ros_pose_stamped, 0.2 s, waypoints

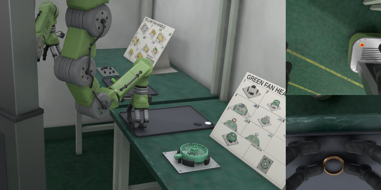R 389 -158 6, -6 3 -100, 50 86 0, 29, tips 19 -23 130, 18 21 131, -18 22 131, -18 -22 131. L 406 426 156, 0 0 -100, 0 -100 0, 126, tips 18 74 147, 18 -74 147, -18 -74 147, -18 74 147. Base. Camera -843 -1190 745, 73 59 -35, 64 -76 5
right_pose: {position: {x: 0.3895, y: -0.1584, z: 0.0059}, orientation: {x: -0.261, y: -0.965, z: -0.009, w: 0.032}}
right_gripper: {position: 0.0287}
right_thumb: {thumb_x: 0.0188, thumb_y: -0.0232, thumb_z: 0.1303}
right_index: {index_x: 0.0184, index_y: 0.0215, index_z: 0.1309}
right_middle: {middle_x: -0.0184, middle_y: 0.0218, middle_z: 0.1308}
right_ring: {ring_x: -0.0184, ring_y: -0.0218, ring_z: 0.1305}
left_pose: {position: {x: 0.4057, y: 0.4262, z: 0.1558}, orientation: {x: 1.000, y: 0.000, z: -0.001, w: 0.001}}
left_gripper: {position: 0.1261}
left_thumb: {thumb_x: 0.0184, thumb_y: 0.0740, thumb_z: 0.1466}
left_index: {index_x: 0.0184, index_y: -0.0741, index_z: 0.1465}
left_middle: {middle_x: -0.0184, middle_y: -0.0741, middle_z: 0.1465}
left_ring: {ring_x: -0.0184, ring_y: 0.0741, ring_z: 0.1465}
base: {forward: 0.0000, left: 0.0000, turn_left: 0.000}

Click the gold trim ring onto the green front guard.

right_pose: {position: {x: 0.3894, y: -0.1584, z: 0.0059}, orientation: {x: -0.261, y: -0.965, z: -0.009, w: 0.032}}
right_gripper: {position: 0.0240}
right_thumb: {thumb_x: 0.0188, thumb_y: -0.0225, thumb_z: 0.1303}
right_index: {index_x: 0.0184, index_y: 0.0191, index_z: 0.1309}
right_middle: {middle_x: -0.0184, middle_y: 0.0202, middle_z: 0.1305}
right_ring: {ring_x: -0.0184, ring_y: -0.0206, ring_z: 0.1305}
left_pose: {position: {x: 0.4057, y: 0.4261, z: 0.1558}, orientation: {x: 1.000, y: 0.000, z: -0.001, w: 0.001}}
base: {forward: 0.0000, left: 0.0001, turn_left: 0.000}
